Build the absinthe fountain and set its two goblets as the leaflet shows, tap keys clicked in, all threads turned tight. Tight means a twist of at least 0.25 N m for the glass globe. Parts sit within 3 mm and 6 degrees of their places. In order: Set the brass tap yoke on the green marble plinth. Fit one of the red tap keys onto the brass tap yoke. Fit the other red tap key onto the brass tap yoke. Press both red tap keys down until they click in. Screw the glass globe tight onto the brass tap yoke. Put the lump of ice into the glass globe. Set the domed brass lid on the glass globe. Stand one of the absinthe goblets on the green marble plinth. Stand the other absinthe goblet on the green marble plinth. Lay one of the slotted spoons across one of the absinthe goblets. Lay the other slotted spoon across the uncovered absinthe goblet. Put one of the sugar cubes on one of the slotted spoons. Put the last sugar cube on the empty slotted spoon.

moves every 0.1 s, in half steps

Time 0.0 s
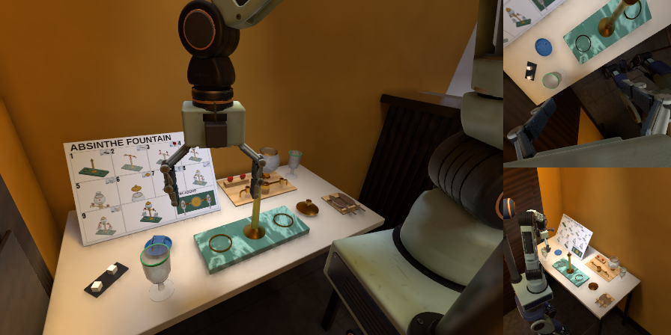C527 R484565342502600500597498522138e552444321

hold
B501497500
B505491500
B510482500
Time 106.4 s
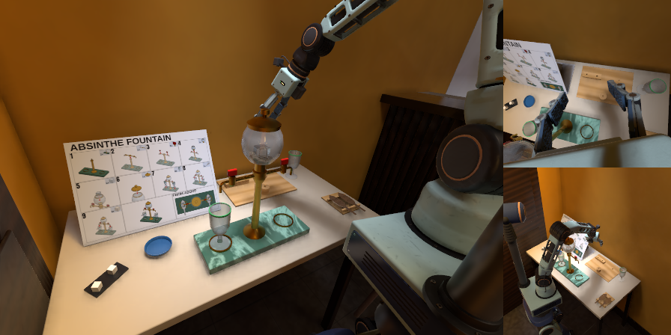C527 R513553444458586528557501582094e591447364

R564548576502476500500
R562550576500478500500
R562550572500478500500
R565552570502478500500e564564576
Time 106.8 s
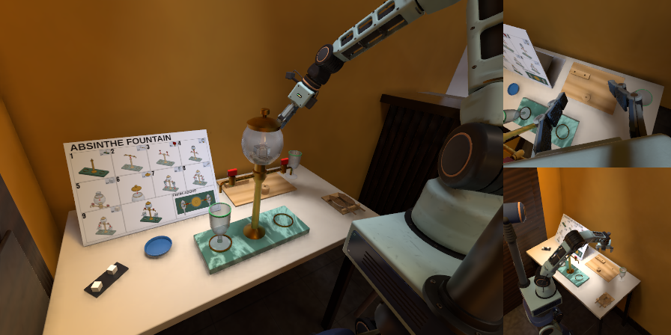C527 R527563460454586521542501591095e603457382

R563554568502478500500
R563556568500476498500
R563556568500476498500
R563558568500476500500
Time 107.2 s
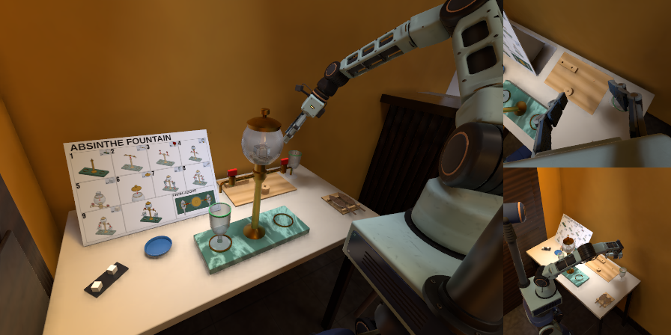C527 R540575474451586512525501597095e614473396

R561560566502476500500
R557562565502476498500
R550558560500476498500
R539552548500480500500
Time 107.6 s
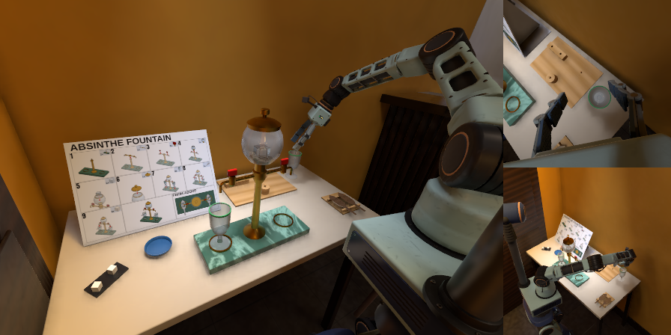C527 R552588488450587502506501600095e618494408

R529544537502488500500
R515528522502494498500
R506516511
hold
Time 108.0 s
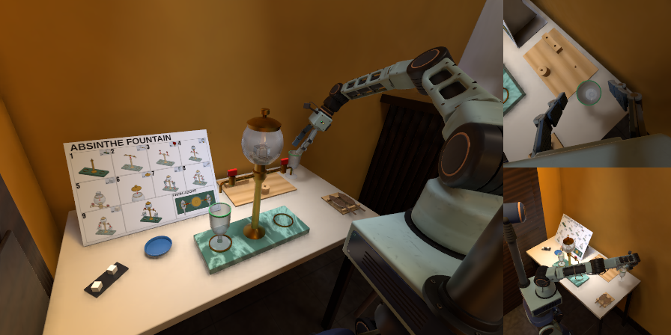C527 R556594492450587500502500600095e617503413

R500502500
hold
hold
hold
R498504500500500500495
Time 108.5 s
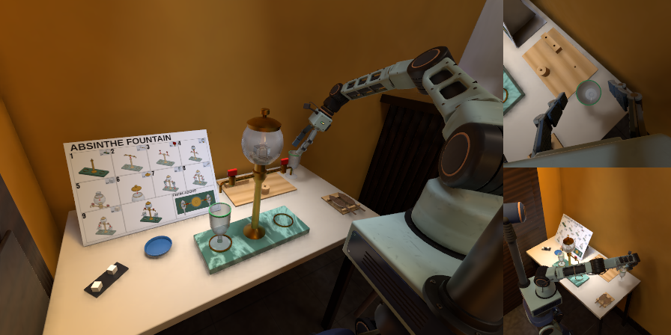C527 R555594492450587501502500600095e617503413

R496510501500498500488
R494520501
R496526501500500500497
R498524500
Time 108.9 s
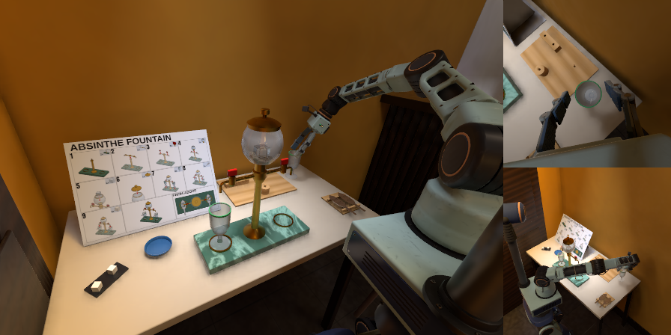C527 R554598492450587500501500600080e616506414

R500516500
hold
hold
R500500500500500500468
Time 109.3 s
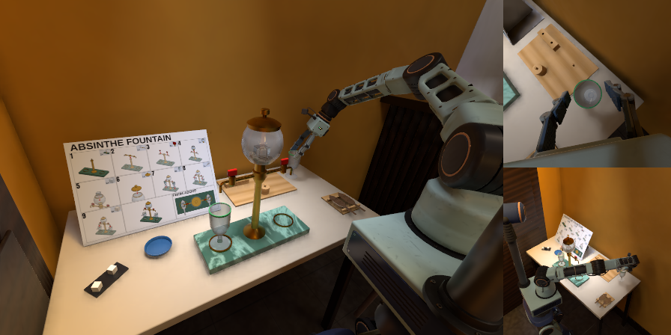C527 R554600492450587501501500600080e616507414

hold
hold
hold
hold
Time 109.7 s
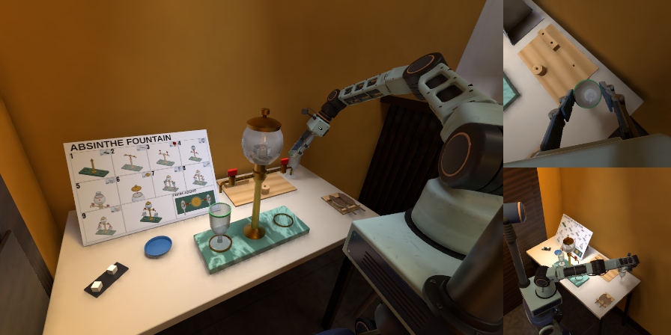C527 R554600492450587501501500600058e616507414

hold
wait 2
R500494500
R500484498
R497470490
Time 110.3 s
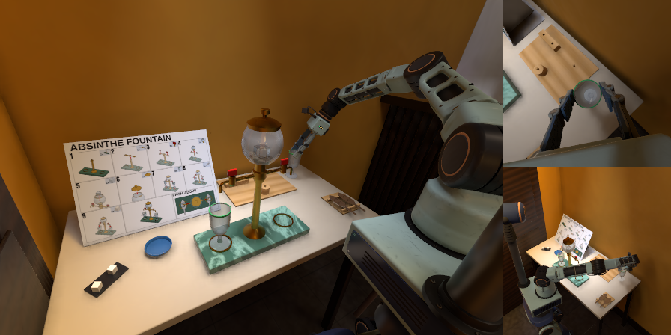C527 R554598491450587500501500600058e617506414

R495460479500498500500
R490458458500494500500
R483460437500492502500
R478466416500490502500
